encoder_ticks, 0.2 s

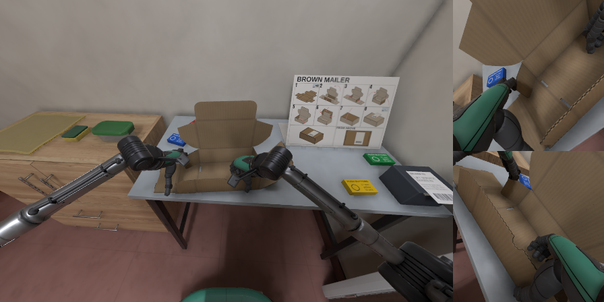R joints 36 32 -43 118 28 -77 26, 475 -53 15, 1 0 -100, 88 47 1, 70, tips 15 7 124, 21 96 125, 3 87 124, -13 86 121, -27 83 111. L joints 42 53 -44 121 39 -76 43, 486 171 30, -6 -1 -100, -99 15 6, 96, tips 15 36 106, 21 -129 108, 4 -131 108, -13 -131 105, -30 -123 86. Torso joints 214. Base. Head 0 34. Camera 153 0 468, 73 0 -69, 0 -100 0
2461,2412,1554,3389,2365,1168,2339,70,15,7,124,21,96,125,3,87,124,-13,86,121,-27,83,111,2522,2646,1553,3420,2492,1183,2543,96,15,36,106,21,-129,108,4,-131,108,-13,-131,105,-30,-123,86,214,0,0,2048,2047,2440

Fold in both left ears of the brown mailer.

2467,2402,1543,3353,2377,1160,2328,55,15,23,124,21,86,126,4,83,124,-13,86,121,-28,87,110,2532,2597,1536,3412,2426,1123,2628,96,15,35,108,23,-125,111,4,-129,110,-13,-129,106,-30,-123,85,213,0,0,2048,2047,2440
